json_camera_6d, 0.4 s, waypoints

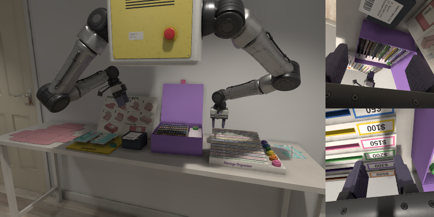R 324 96 1107, 3 94 35, -98 -5 21, 43. L -222 -35 1080, 39 91 17, 3 -20 98, 94. Base. Camera 1253, 0 -98 -20
{"right": {"position": [0.324, 0.096, 1.107], "rotation": [-0.216, 0.345, -0.913, -0.976, -0.049, 0.213], "gripper": 0.043}, "left": {"position": [-0.222, -0.035, 1.080], "rotation": [-0.922, 0.374, 0.099, 0.026, -0.196, 0.980], "gripper": 0.094}, "base": [0.000, 0.000, 0.000]}

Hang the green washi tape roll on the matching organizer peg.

{"right": {"position": [0.217, 0.069, 1.218], "rotation": [-0.186, 0.389, -0.902, -0.982, -0.043, 0.184], "gripper": 0.043}, "left": {"position": [-0.222, -0.036, 1.080], "rotation": [-0.922, 0.374, 0.099, 0.026, -0.196, 0.980], "gripper": 0.094}, "base": [0.000, 0.000, 0.000]}
